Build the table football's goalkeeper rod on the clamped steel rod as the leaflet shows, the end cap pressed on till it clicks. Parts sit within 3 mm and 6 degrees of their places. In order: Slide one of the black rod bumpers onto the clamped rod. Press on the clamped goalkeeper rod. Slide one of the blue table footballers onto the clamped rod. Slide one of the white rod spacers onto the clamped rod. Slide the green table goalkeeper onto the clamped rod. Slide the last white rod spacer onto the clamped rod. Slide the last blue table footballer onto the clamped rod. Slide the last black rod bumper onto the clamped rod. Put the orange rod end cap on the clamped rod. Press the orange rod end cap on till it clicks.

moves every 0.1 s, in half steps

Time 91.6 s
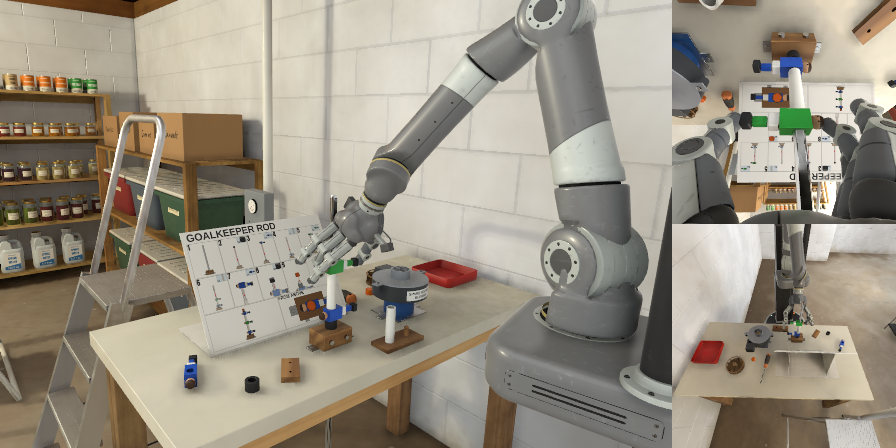C513 R503586526464585539422496437107t500432676i530595676m500562678r470594676e586461455

Rt500498500m500502500r500501500
Rt500497501m500502501
Rt500496501m500503500
Rt500491500i500514492m500511500r500514492
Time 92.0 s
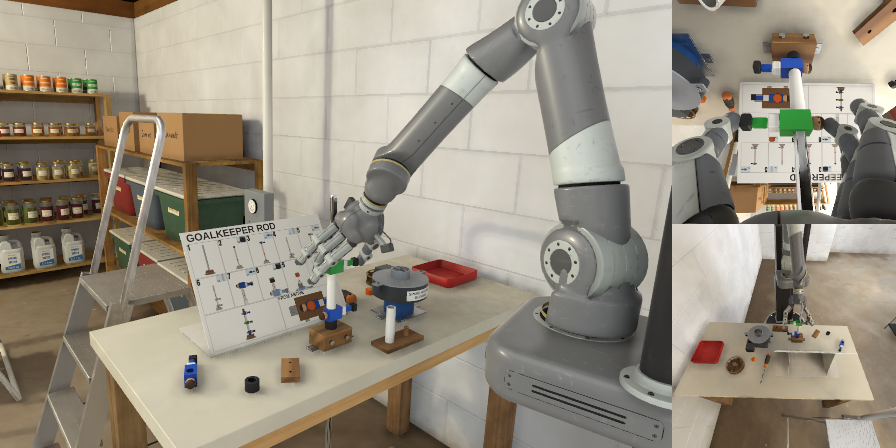C513 R503587526464585539422497437114t500428676i530595676m500566678r470596676e586461455

Rt500493500i500517491m500509500r500517491
Rt500497500i500517490r500519488
Rt500501500i500515490r500515489
Rt500501500i500513490r500511491
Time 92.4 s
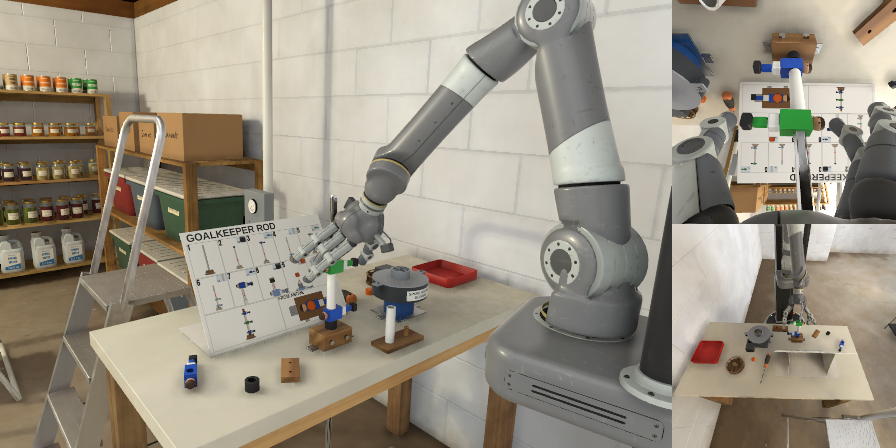C513 R503587526464585539422497437129t500423676i530615665m500574678r470616664e586461455

Rr500508493
Rt500500499i500505496
Ri500503498
R501498498
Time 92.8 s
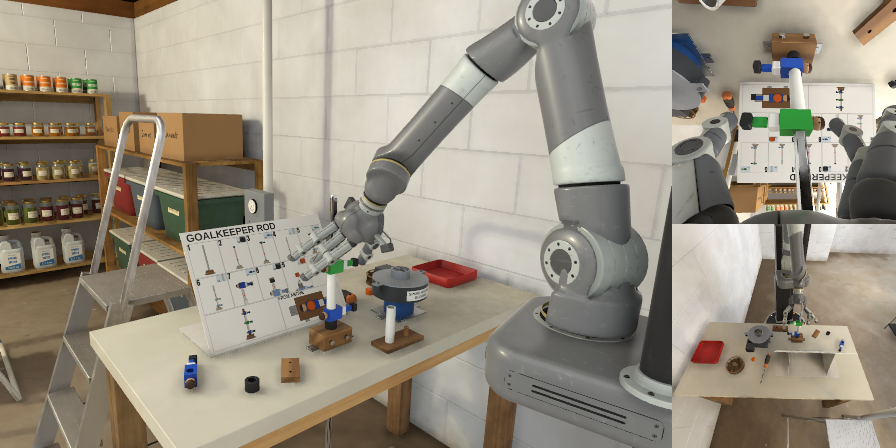C513 R503587526464585539422497437128t500423676i530625657m500574678r470624657e586461455

R505488493r500501499
R510476489i500501499
R514470486
R514470486
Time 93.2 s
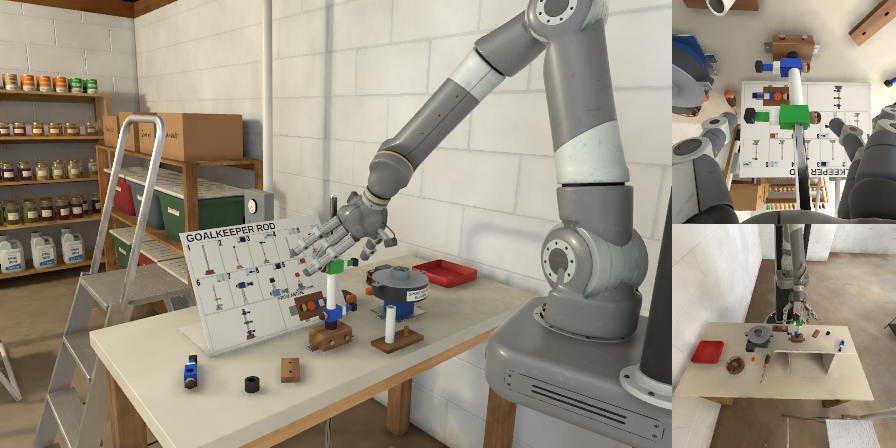C513 R505582524464585540422497437128t500423676i530623659m500574678r470624657e589459451

R507482492
hold
hold
hold
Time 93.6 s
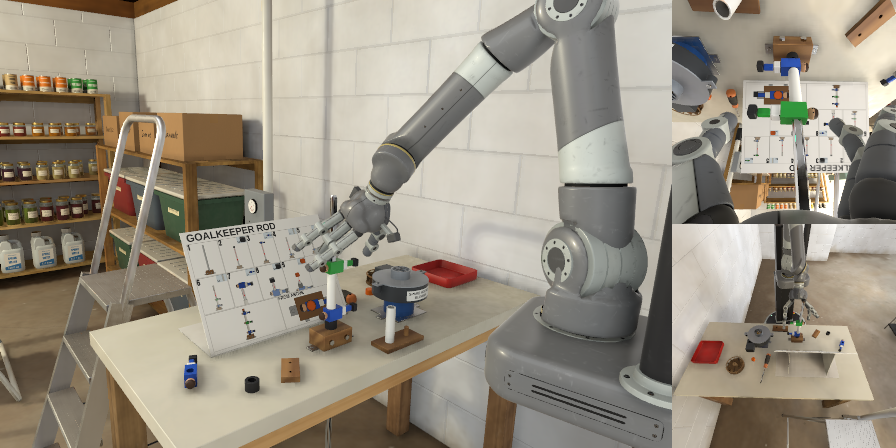C513 R506580523464585539422497437128t500423676i530623659m500574678r470625657e590459448

hold
R504490495t500509500m500492500
R507482492t500512500m500488500
R513474488t500511500m500488500
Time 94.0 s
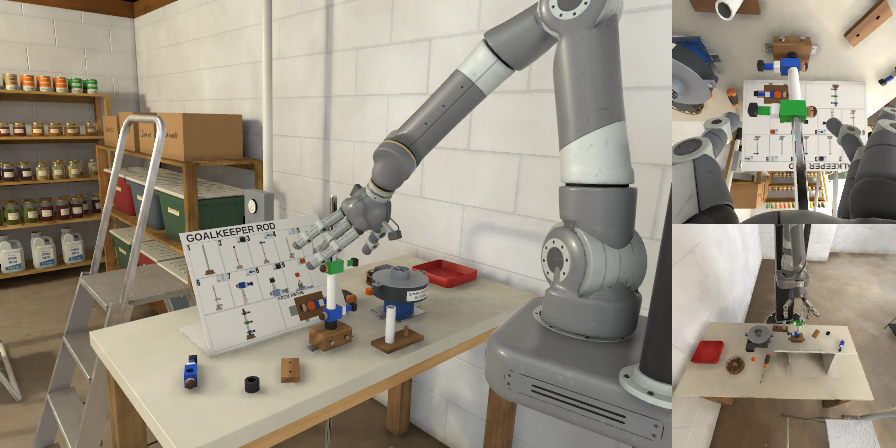C513 R506578522464585540422497437115t500429676i530623659m500568678r470625657e591458445

R516468485t500507500m500488500
R521462482498498499500t500505500m500488500
R526460482499496497500t500505500m500488500
R535468481497492497500t500507500m500488500
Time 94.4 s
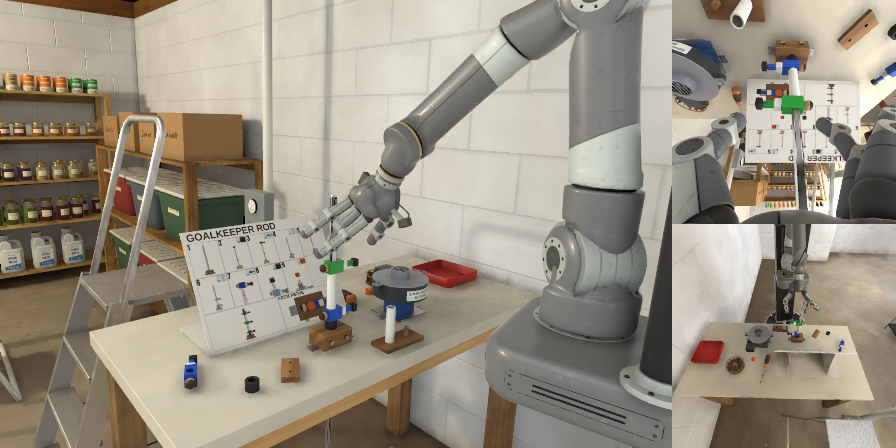C513 R511570518464585539423497436094t500436676i530623659m500553678r470625656e593457432

R542478483495488496500t500509500m500488500
R544492490493484495500t500510500m500488500
R544506497494482494500t500509500m500488500
R542520500494482494500t500509500m500495500
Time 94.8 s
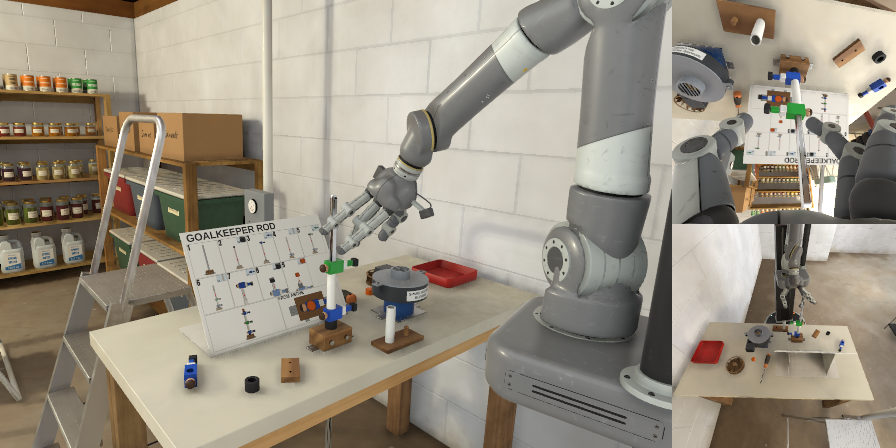C513 R520568515463588531431497428070t500446676i530623659m500539678r470625656e596457425

R540526502494482494500t500512500m500495500
R538528505494482494500t500512500m500497500
R538530505494482494500t500512500m500497500
R538532505494482494500t500502500i500501499m500494499r500499501
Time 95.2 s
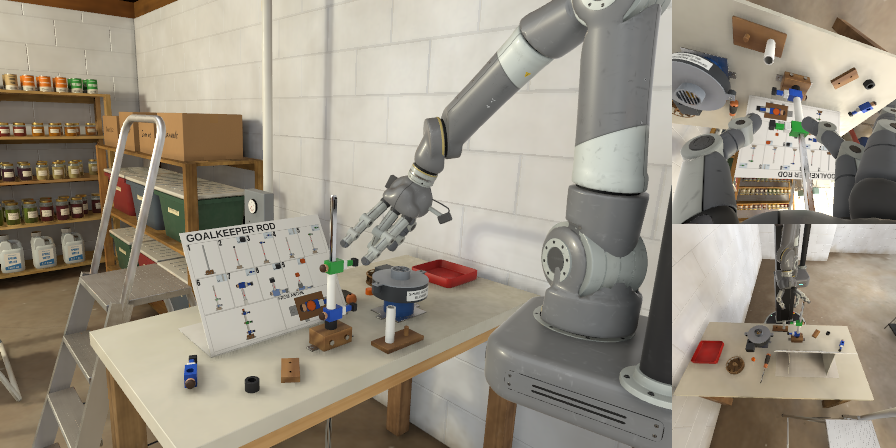C513 R529574516463590522441496419053t500459676i530623659m500534678r470625656e596457430

R537534505496482492500t500508498i500499501m500484496r500497503
R536538507496484492500t500502500i500502498m500498500r500500501
R533542508495484492500t500510498i500499500m500492498r500497503
R528548506495484492500t500501501i500503497m500509502r500501499
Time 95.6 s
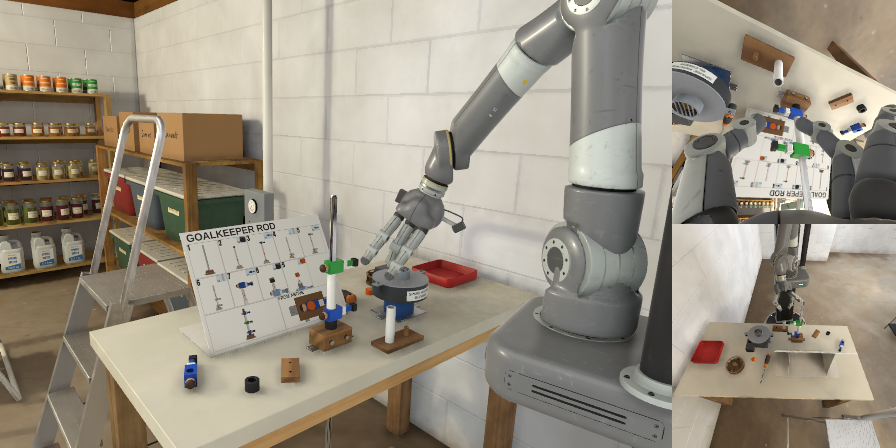C513 R537582517466593514453496412039t500464675i530621660m500526677r470623658e596457438

R521552506498486495500i500505496
R511552506499492496500t500498501i500505496
R502550505499496497500i500503497
R497544503499498497500m500501500
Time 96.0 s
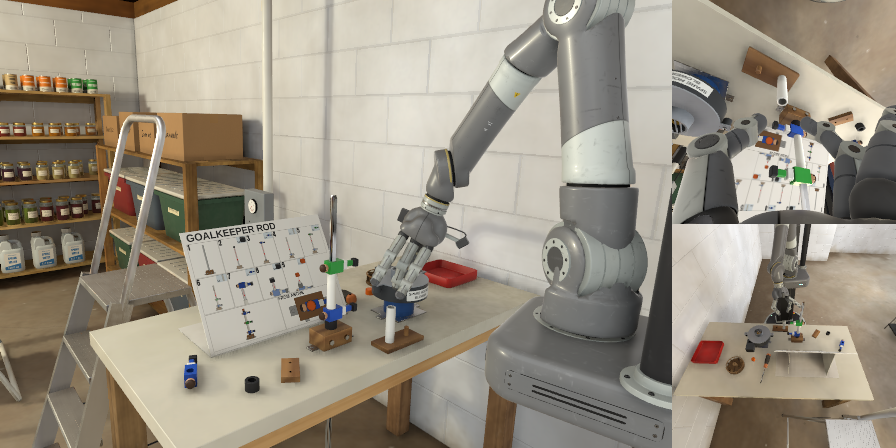C513 R539594518468594510459496409046t500464676i530624658m500533678r470624657e594459450

R495538502i500501499e500510540
R496528501i500504497
R497520501
R496512501500498500500i500502498
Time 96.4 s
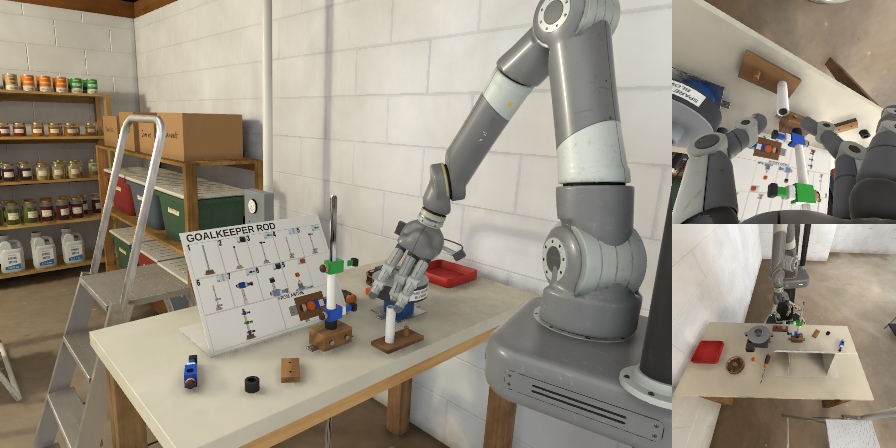C513 R539601518469595510459496409046t500464676i530624657m500533678r470624657e594460457

R496508501
R498506499
R500504500
R500502500
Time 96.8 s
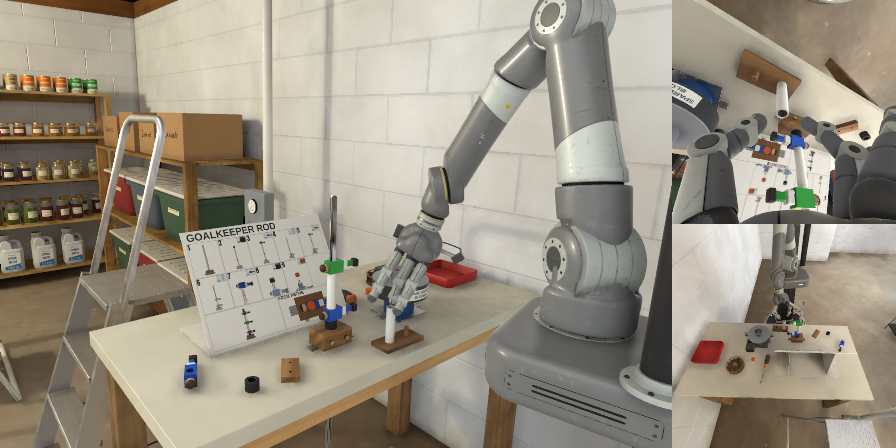C513 R538602518469595509460496408046t500464676i530625656m500533678r470624657e594461458

hold
hold
R497512501t500504500m500496500
R492524504t500505500m500495500
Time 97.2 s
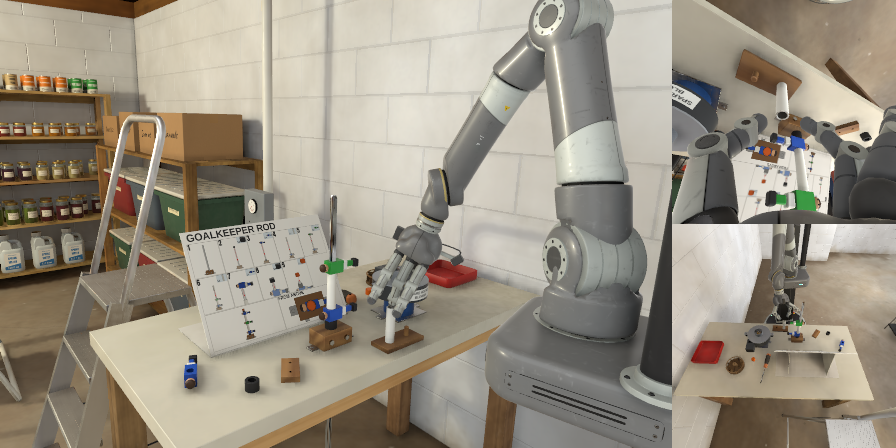C513 R538604519469595509460496408043t500466676i530625656m500532678r470624657e593461460

R490532505t500505500m500495500
R490534503t500503499i500499501m500495499r500499501
R490530503t500509498i500494505m500486496r500495505
R490524503t500503499i500499501m500496499r500500501
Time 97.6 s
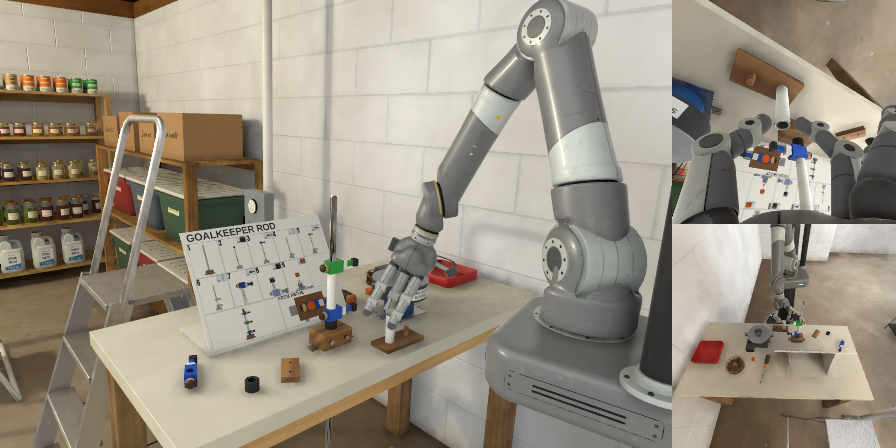C513 R535611519469595509460496408026t500472675i530622659m500521676r470623659e592464467

R495516502t500499501i500501499m500503501r500501499
R497510501t500497501e507506515
Rr500503497
hold
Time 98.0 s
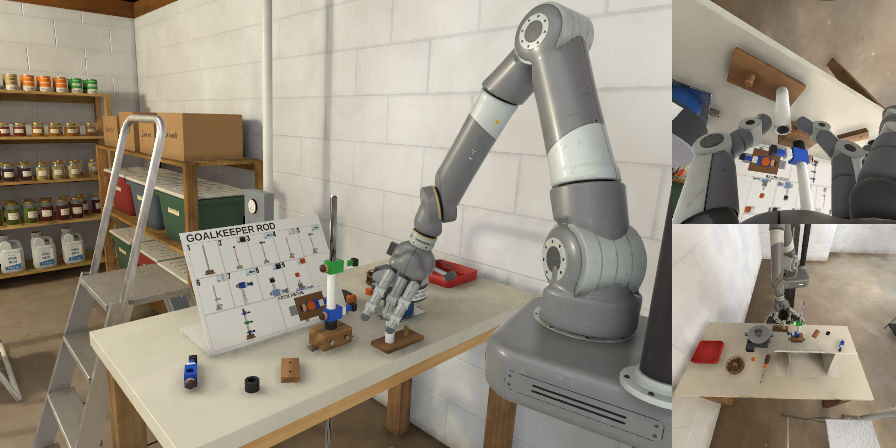C513 R535613520469595509460496408033t500471676i530624657m500527678r470622660e592466471

hold
Rt500503500m500497500r500503497
Rt500511500m500490500
Rt500505499i500498501m500492498r500501499
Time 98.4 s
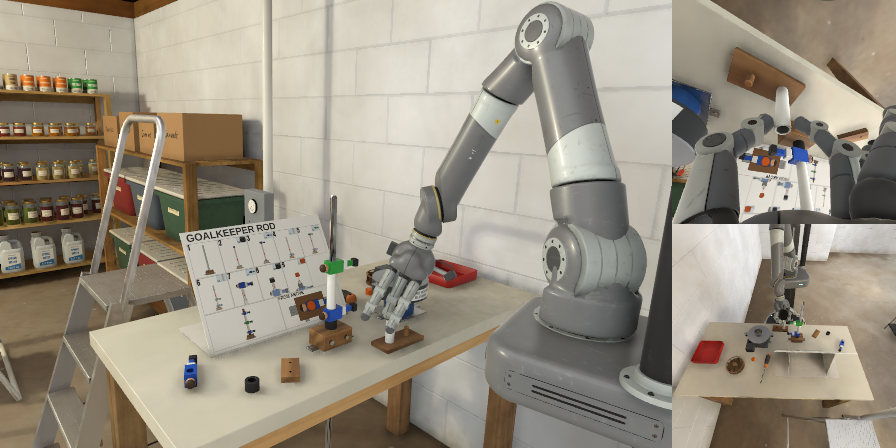C513 R535613520469595509460496408023t500476676i530624657m500522678r470621660e592466471

Rt500501500i500501500m500499500r500503497
Rt500501500m500499500
Rt500510497i500497503m500486495r500501499
Rt500518494i500493506m500473489r500498502
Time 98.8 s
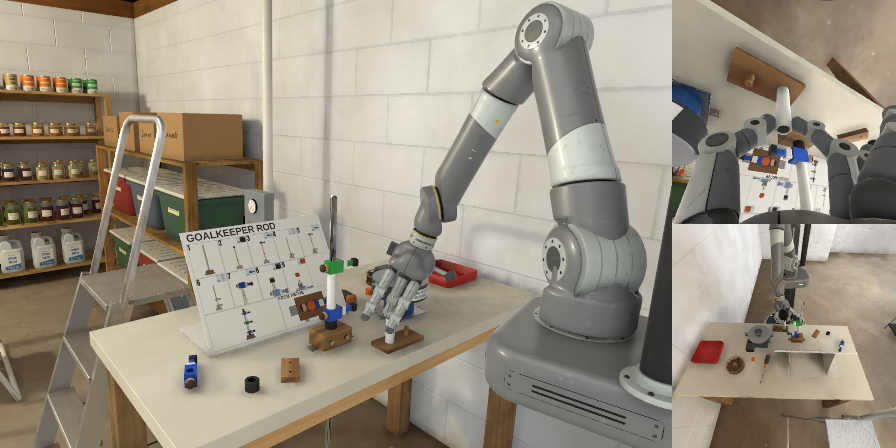C513 R535613520469595509460496408017t500478675i530623659m500518677r470620661e592466471

Rt500522491i500493506m500469485r500494505
R500496500i500492506r500493506
R500482500t500521491i500492506m500470486r500492506
R500464500i500492506r500494504
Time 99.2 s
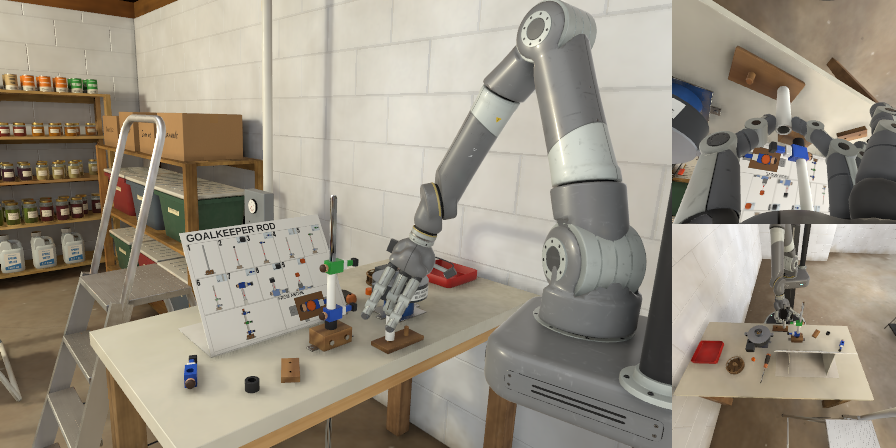C513 R535610520469595509460496408016t500479675i530613666m500518676r470612668e592465469

R500450500i500492505r500495503
R498442499i500492505r500495503
R494426500500502500500i500492505r500494503
R489410500i500492505r500494504
